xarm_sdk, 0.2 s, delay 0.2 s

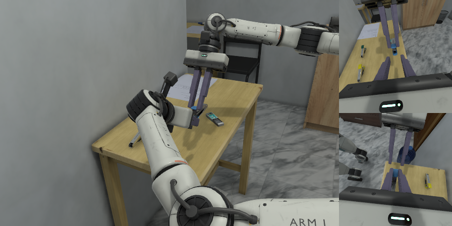R 570 -168 943, 0 56 -83, 100 1 1, 18. L 569 -116 917, 0 -82 -57, -100 -1 0, 38. Camera 247 520 1343, 45 -75 -49, -87 -49 -5
right.set_servo_cartesian([569.6, -167.8, 943.0, 179.6, -34.4, 90.6])
right.set_gripper_position(118)
left.set_servo_cartesian([568.8, -115.6, 917.4, 179.8, -55.1, -89.6])
left.set_gripper_position(251)

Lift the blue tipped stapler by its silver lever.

right.set_servo_cartesian([569.6, -168.0, 943.0, 179.6, -34.3, 90.6])
right.set_gripper_position(3)
left.set_servo_cartesian([568.9, -143.0, 914.7, 180.3, -55.1, -89.9])
